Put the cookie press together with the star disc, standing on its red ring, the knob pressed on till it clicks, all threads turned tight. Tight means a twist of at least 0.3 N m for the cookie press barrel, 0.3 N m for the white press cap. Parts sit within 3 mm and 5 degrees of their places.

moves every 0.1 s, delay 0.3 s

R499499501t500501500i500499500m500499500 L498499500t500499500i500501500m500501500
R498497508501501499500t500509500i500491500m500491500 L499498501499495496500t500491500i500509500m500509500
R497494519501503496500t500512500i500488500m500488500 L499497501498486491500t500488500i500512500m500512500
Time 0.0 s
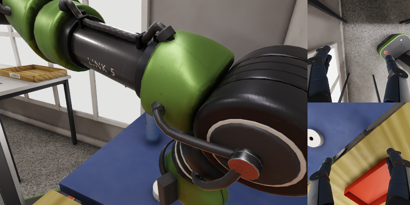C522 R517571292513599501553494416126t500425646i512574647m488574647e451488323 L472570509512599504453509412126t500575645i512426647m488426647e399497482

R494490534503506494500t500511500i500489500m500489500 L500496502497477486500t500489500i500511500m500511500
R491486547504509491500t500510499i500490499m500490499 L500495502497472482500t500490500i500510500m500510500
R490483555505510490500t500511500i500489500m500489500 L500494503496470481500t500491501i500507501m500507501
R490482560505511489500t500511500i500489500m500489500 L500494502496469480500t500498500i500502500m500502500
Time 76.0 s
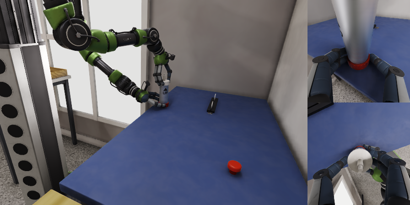C522 R517560472520597484436500423048t500468645i512532646m488535647e430506410 L515588471594534510507510401048t500533645i512468647m488467647e399511501

R499497499500486500500t500497500i500504500m500504500 L500499501500506500500t500503500i500497500m500497500
R498498498500472500500t500491500i500508500m500508500 L501498502500511500500t500503500i500497500m500497500
R498499497500456500500t500489500i500511500 L501499503500517500500t500503500i500497500
R498500497500445500500i500508500 L500500502501521500500m500499500
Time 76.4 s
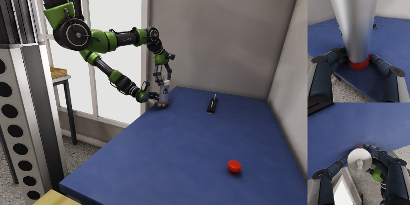C522 R517559473520597485440500420054t500465645i512536646m488538647e430506410 L515588471594534508505510401054t500536645i512466647m488464647e399511501

R499499498501438500500i500504500 L499501503501524500500
R500499499501435500500 L499501503501526501500
R500498499502433500500 L499501503500526501500
R500499499502433500500 L500500503500526501500
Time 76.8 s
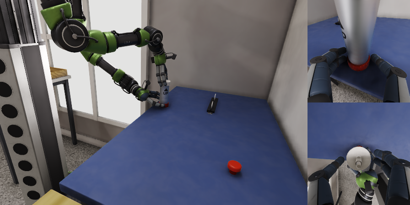C522 R516559472525597497492499400072t500455645i512545646m488544647e431506406 L516588472594533488483510402059t500538645i512463647m488462647e402511500

R500498499501433500500 L500500503500526500500
R500498499501434500500t500504500i500496500m500497500 L500499503500526500500
R500498499501440500500t500506500m500496500 L500499503500523500500
R499498498500449501500t500503500i500498500m500498500 L500499502500520501500t500497500i500503500m500503500
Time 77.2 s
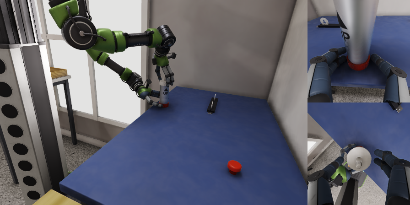C522 R517559472520597516564500423073t500455645i512545646m488544647e441503408 L516589472585534460455510411059t500538645i512463647m488462647e412511501

R499499498500464501500t500509500i500491500m500491500 L500499501500513501500t500495500i500505500m500505500
R499499499499479501500t500512500i500488500m500488500 Lt500495500i500505500m500505500
R498500499500490500500t500512500i500488500m500488500 Lt500495500i500505500m500505500
R498501499500498500500t500504499i500497499m500497499 Lt500501500i500505500m500501500
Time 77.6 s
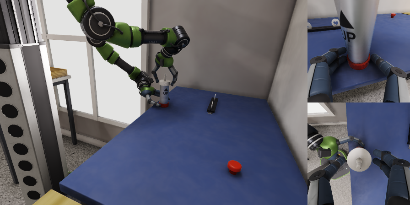C522 R517559472507596526597500475063t500460645i512541647m488540647e454495413 L516589473573534441435510425055t500536645i512465647m488464647e425508504

R498501499500512500500t500515496i500490498m500488497 L498498498501494499500t500489498i500508499m500508499
R499501500500529500500t500527490i500480495m500479494 L498499497500487499500t500476493i500517496m500518496
R498500500499546500500t500531488i500476494m500475493 L498499496500479500500t500465486i500525492m500526492
R497500500500559500500t500532488i500474493m500472492 L498499496500473500500t500468488
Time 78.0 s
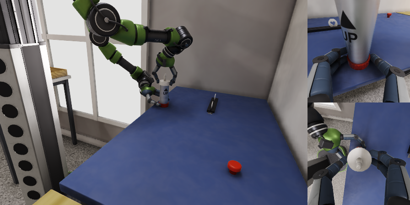C522 R516559472505596526598500480050t500467645i512533646m488534647e455494414 L516589473573534441434510425050t500535646i512469647m488467647e425508504

R497500501500567500500m500471492 L497498496500469500500t500470489m500527492
R497500501501570500500 L497498496500468499500t500472490m500526492
R498500502501571500500 L498498496499467499500t500472491i500524493m500526493
R499500502501570500500 L499498497499468499500t500473491m500525493
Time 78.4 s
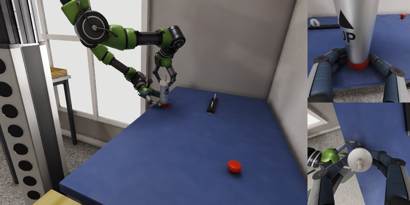C522 R517560472519597517570499428047t500469644i512532646m488534646e443502409 L516589472586534462457510410047t500531644i512469647m488467647e411511500

R500500503502564499500 L499498498499470500500i500523493
R500500503502554498500 L499498498500475500500
R499500502502536498500 L498499498500484500500
R499500501501519499500 L497500498500492500500
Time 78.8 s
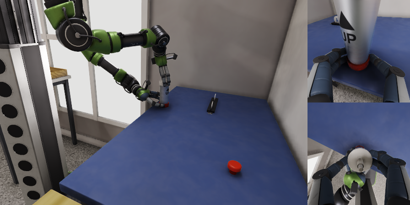C522 R517560472524597498497499400047t500469644i512532646m488534646e432506406 L516588472594534496492510401047t500532644i512469647m488467647e401511500

R499500500 L498499499
hold
hold
hold
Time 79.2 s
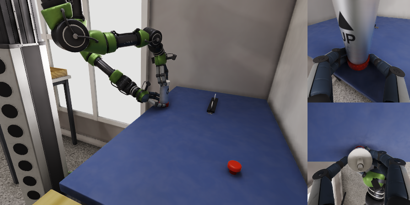C522 R517560473524597491466500406047t500469644i512532646m488534646e430506407 L516589472594534509506510401047t500532644i512469647m488467647e400511501

R499500500500510500500
R499500500500519500500
R499500500500526499500
R499500500501527499500
R499499500501520499500
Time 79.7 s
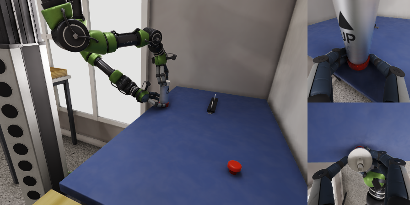C522 R517560473523597490461500408047t500469644i512532646m488534646e430506408 L516589472594534509506510401047t500532644i512469647m488467647e400511501

hold
R500500500
hold
hold
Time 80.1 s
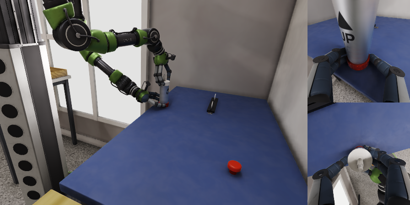C522 R517560473520597484439500421047t500469644i512532646m488534646e430506410 L516589471594534509506510401047t500531644i512469647m488467647e400511501

hold
R499499500t500516496i500487497m500485497
R499498500500502500500t500501500i500499500m500499500
Rt500499500i500501500m500501500
R499498499500499500500t500497500i500502500m500502500
R498498499501485500500t500496500i500503500m500503500
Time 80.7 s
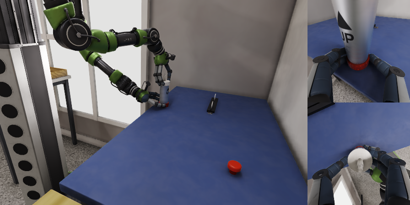C522 R517560473520597484438500422048t500469644i512533646m488535646e431505410 L516589471594534509506510401047t500531644i512468647m488466647e400511501

R498498498501469500500t500491500i500508500m500507500
R498499498500454500500t500491501i500509500m500507500
R498499498500444500500t500497501i500502500m500499500
R498499498501442499500t500499501i500499500m500498500 Lt500474492
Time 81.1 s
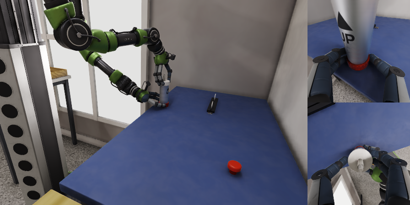C522 R517559473521597485444500417055t500465644i512536646m488538647e430506409 L516589472594534509506509401047t500531644i512469647m488467647e400511501

R499498499502445499500t500502501i500498500m500499500
R499498500502458499500t500510500i500491500m500492500
R499499501501474500500t500512500i500488500m500488500
R499500500500488500500t500507500i500488500m500488500
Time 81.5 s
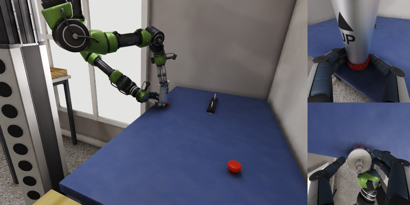C522 R517559472525597500502499400064t500459645i512540646m488541647e432506406 L516589471594534509507510401047t500531644i512469647m488467647e400511501

R499501500t500499500i500495500m500500499
R499501499500503500500t500510498i500495499m500494499
R499501500500510500500t500524493i500487497m500485497
R499501500500516500500t500534487i500477493m500475493 L499499499
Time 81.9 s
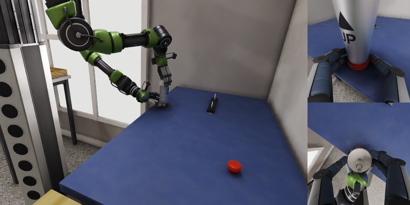C522 R517559473525597509532500405050t500466646i512532647m488534647e435505406 L516589472594534510507510401047t500532644i512469647m488467647e400511501

R499501501500519500500t500533486i500475492m500472492
R499500500501516500500t500532488i500474492m500471492
R499500500501510500500m500470491
Rt500530489
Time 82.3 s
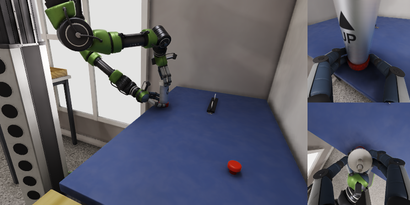C522 R517560473525597505521500402046t500470644i512532646m488535646e433506406 L516589471594534509506510401047t500532644i512469647m488467647e400511501

hold
hold
R499500500501505500500
R498500500501509500500
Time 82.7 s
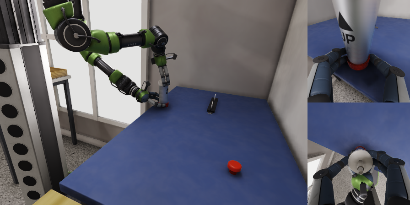C522 R517560473526597503511500401045t500471644i512531646m488536646e432506406 L516589471594534509506510401047t500532644i512469647m488467647e400511501

R498500500501513500500
R498500500500513500500
R499500500500510500500
hold
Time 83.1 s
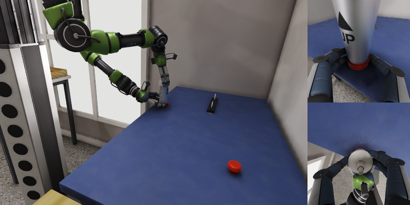C522 R517560473526597501504500400045t500471644i512531646m488536646e432506406 L516589471594534509506510401047t500532644i512469647m488467647e400511501

R499500500501503500500
hold
hold
R500500500501506500500
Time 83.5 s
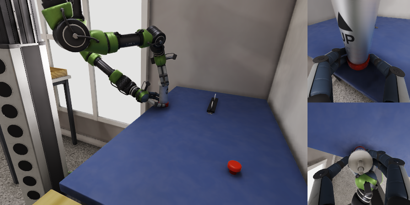C522 R517560473526597499496500400045t500471644i512530646m488536646e431506406 L516589471594534509506510401047t500532644i512469647m488467647e400511501

R501500500501511500500
R502500500501515500500
R502500500501515500500
R501500500501512500500
Rt500529490i500478494m500469492
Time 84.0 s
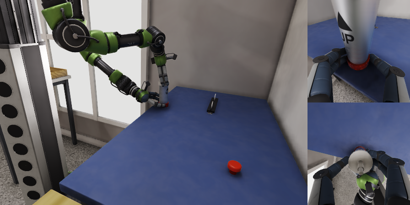C522 R517560473526597497488500401045t500471644i512530646m488536646e431506406 L516589471594534508505510401047t500531644i512469647m488467647e400511501

Lt500475493i500525492m500526492
Rt500526491i500483495m500470492
Rt500525491i500484495m500471492
Rt500524492
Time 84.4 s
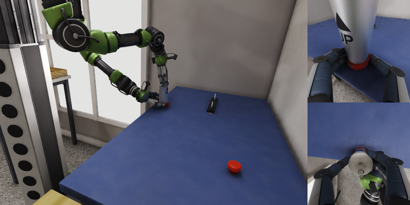C522 R518560473525597495479500402042t500472644i512527645m488536646e431506407 L516588471594534509506510401047t500531644i512468647m488466647e400511501

Rt500512497i500492498m500485498
Rt500501500i500499500m500500501
R499499499t500499500i500501500m500501500 Lt500487497i500513497m500514497
Rt500498500i500502500m500502500 Lt500499500i500500501m500500501
R499498499t500497500i500503500m500503500 Lt500501500i500498500m500499500
Rt500491500i500511500m500507499 Lt500502500i500497500m500498500
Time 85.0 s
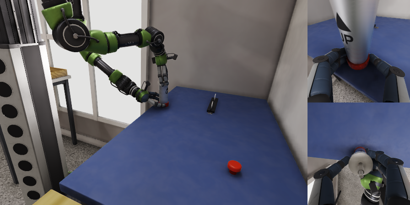C522 R518559473525597495478500402045t500471644i512528646m488538647e431506407 L516588472594534509506510401047t500531644i512468647m488466647e400511501

Rt500487501i500514500m500507500 Lt500503500i500497499m500497499
R499498500i500513500m500503500 Lt500505500i500496499m500496499
Rt500495501i500505500m500498500 Lt500505501m500498500
Li500498500
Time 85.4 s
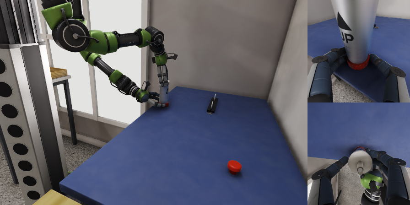C522 R518559473525597495478501402061t500462644i512537646m488544646e431506407 L516589472594534509507510401053t500534644i512465647m488463647e400511501

Ri500499501
Lm500501500
hold
hold
R499499499
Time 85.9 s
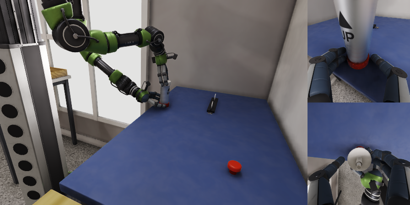C522 R518559473525597495478501402068t500457645i512542647m488542646e431506407 L516589472594534510507510401060t500539645i512462647m488462647e400511501

R499499498
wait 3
R495487500 L492495499t500503500i500497500m500497500
R492474500 L484491498
R491459498 L475487497
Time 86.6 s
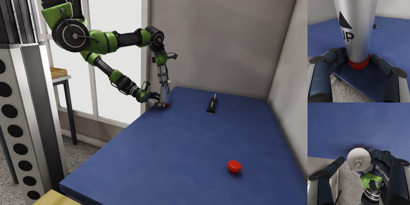C522 R518559472525597495478501402068t500457645i512542647m488542646e430506406 L516589472594534510507510401060t500539645i512462647m488462647e400511501

R494453493499501499500 L470484496
R508468479499503499500 L471485496
R524489464499504498500t500504500i500496500m500496500 L475487497
R537507453499505498500t500505500i500490500m500495500 L485492498
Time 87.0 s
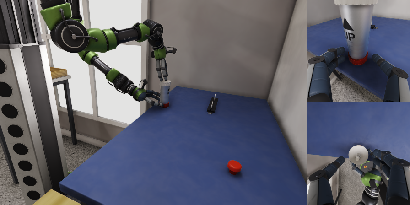C522 R516548472525597495478501402068t500457645i512542647m488542646e429507406 L509585471594534510507510401066t500542645i512459647m488459647e392510503

R541514448499505498500t500505500i500495500m500495500
R541515447498506498500t500505500i500495500m500495500 L498498499
R539515446498506497500t500505500i500496500m500495500
R536515445498506497500t500501500i500499500m500499500
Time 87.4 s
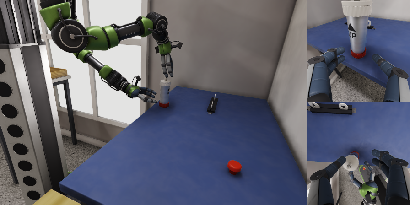C522 R526547458527596492473500404058t500461645i512536647m488538646e432506403 L503582470594534510507510401066t500542645i512459647m488459647e386509506

R533515443499506497500t500507499i500494499m500495500
R531515442499505497500t500502500i500499500m500498500
R529514441499505497500t500506499i500495499m500495499
R527514439498505496500t500499500i500501500m500499500
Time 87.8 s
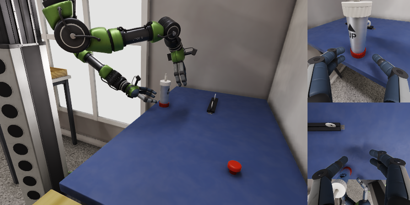C522 R539552440529595489466499406051t500465645i512533647m488534647e436506400 L503582470594534510507510401066t500542645i512459647m488459647e385509507

R524514438498506497500
R520515437498506497500
R517515436499506497500
R513515436499506497500
